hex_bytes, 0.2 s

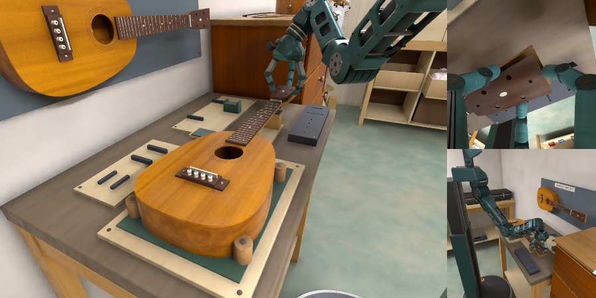R 204 246 842, 0 100 0, 100 0 5, 68, tips 0 -42 152, 36 21 152, -38 22 152. Base. Camera 343, -1 50 87, 100 2 0

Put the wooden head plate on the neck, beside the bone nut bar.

83080A826800800800A46800800800800800800800800800800800800
